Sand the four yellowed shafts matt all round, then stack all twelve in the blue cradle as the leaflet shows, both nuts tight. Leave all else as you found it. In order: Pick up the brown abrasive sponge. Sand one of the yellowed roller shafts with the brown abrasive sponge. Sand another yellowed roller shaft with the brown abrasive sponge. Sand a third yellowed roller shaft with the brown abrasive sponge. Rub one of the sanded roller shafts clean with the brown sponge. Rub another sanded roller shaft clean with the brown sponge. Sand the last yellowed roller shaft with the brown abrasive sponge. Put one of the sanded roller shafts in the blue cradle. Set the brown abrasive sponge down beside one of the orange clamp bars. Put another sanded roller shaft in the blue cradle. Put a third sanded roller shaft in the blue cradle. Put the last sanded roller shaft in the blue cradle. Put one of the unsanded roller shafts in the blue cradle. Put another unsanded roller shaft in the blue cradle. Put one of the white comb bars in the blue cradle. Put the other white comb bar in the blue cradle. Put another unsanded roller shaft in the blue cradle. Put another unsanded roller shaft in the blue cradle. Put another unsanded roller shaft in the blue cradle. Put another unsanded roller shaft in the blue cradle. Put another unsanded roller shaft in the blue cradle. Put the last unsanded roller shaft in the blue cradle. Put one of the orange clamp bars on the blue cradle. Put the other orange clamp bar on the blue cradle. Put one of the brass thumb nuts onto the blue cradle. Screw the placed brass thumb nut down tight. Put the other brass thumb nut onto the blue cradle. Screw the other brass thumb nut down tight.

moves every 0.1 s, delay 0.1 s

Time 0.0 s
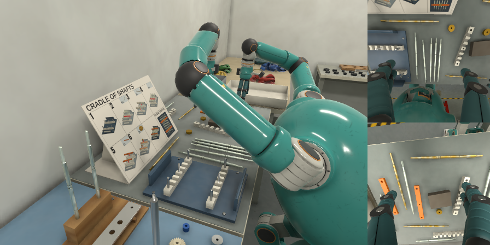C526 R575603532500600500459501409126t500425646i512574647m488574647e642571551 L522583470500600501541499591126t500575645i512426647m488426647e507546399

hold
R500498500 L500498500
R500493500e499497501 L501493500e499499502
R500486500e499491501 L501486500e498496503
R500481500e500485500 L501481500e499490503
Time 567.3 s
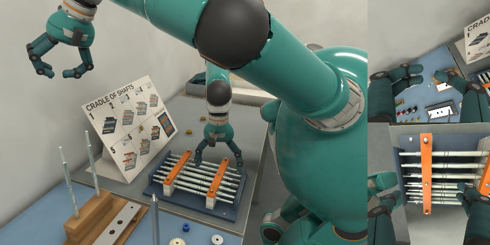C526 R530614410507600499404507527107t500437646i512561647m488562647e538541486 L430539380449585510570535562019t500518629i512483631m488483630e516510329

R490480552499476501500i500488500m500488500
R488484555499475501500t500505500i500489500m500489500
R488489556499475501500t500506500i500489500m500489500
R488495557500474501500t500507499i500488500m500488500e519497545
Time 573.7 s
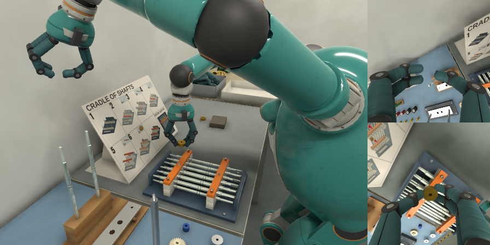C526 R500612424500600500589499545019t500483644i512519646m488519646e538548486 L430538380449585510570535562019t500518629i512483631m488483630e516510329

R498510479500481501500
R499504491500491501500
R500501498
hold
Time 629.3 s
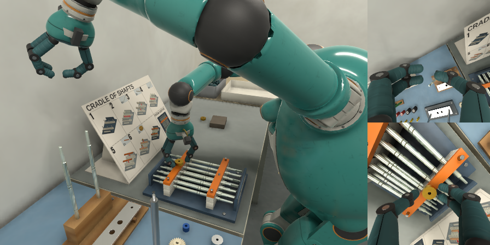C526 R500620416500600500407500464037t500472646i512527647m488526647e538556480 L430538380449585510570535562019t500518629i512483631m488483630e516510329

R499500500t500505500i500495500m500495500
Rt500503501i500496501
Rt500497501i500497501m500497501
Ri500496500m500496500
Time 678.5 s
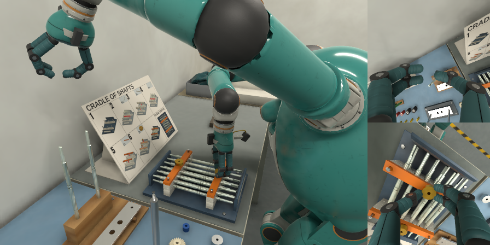C526 R531620404500600500505500400020t500480645i512517646m488516646e538561479 L430539380449585510570535562019t500518629i512483631m488483630e516510329

R500500499500528500500
R500499499
Rt500519491i500485494m500485494
Rt500522490i500483493m500483493
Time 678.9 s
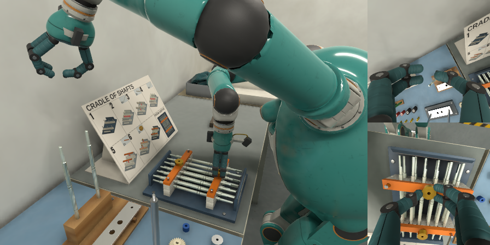C526 R531620404500600500480500402020t500480645i512517646m488516646e538562479 L430538380449585510570535562019t500518629i512483631m488483630e516510329

R500499499500504501500t500526487i500480491m500480491
R500499499500524501500
R500499499499545500500t500527487i500480492
R500499499499556500500
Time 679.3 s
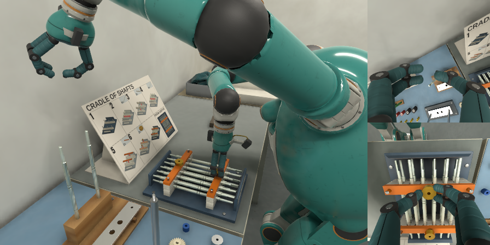C526 R531620404500600500448500414019t500480645i512517645m488516646e538564479 L430538380449585510570535562019t500518629i512483631m488483630e516510329

R500499499500554500500e501505499
R500499499500534500500
R500499499500513501500
hold
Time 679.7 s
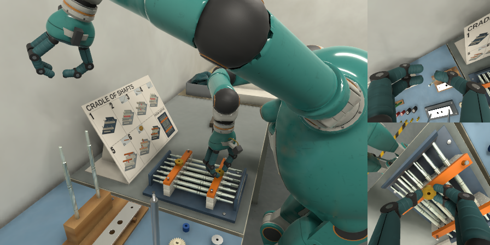C526 R532620404500600500412500452019t500480645i512517646m488516646e539565478 L430538380449585510570535562019t500518629i512483631m488483630e516510329

hold
R500499499499523500500
R500499499499548500500
R500500499500558500500
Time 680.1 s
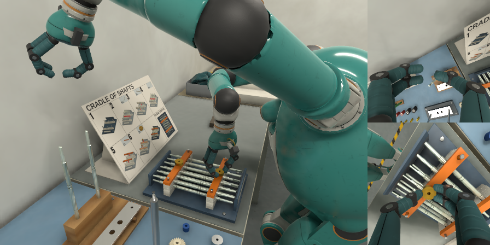C526 R532620404500600500401500485019t500480645i512517646m488516646e539567479 L430538380449585510570535562019t500518629i512483631m488483630e516510329

R500500499500554500500e502506498
R500499499500534501500
R500499499500513501500
hold
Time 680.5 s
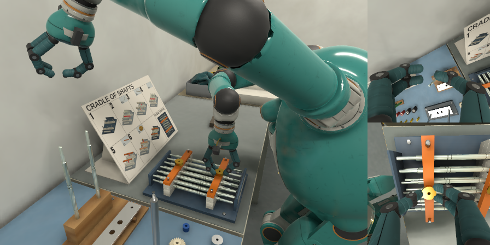C526 R532620404500600500407500536019t500480645i512517646m488516646e540569478 L430538380449585510570535562019t500518629i512483631m488483630e516510329

hold
R500500499499523500500
R500500499499547500500
R500499499500557500500
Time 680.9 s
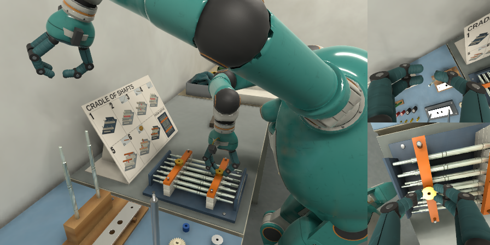C526 R532620404500600500425500566019t500481645i512517646m488516646e540571478 L430538380449585510570535562019t500518629i512483631m488483630e516510329

R500500499500555500500
R500500500500535501500
hold
Rt500523489i500482493m500482493
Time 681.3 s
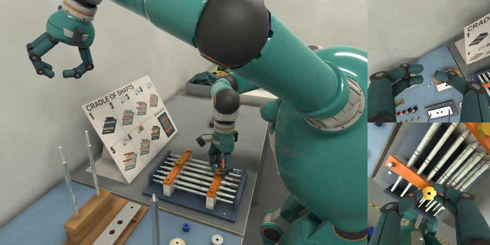C526 R532620404500600500468500595019t500481645i512517646m488516646e541575477 L430538380449585510570535562019t500518629i512483631m488483630e516510329

Rt500517493i500486495m500487495
Rt500513495i500490497m500490497
R500499500t500505499i500496499m500496499
R500498500500497499500t500499500i500501500m500501500
R500497500500485499500t500498500i500502500m500502500e497492501
R500496500500470500500t500497499i500503499m500503499
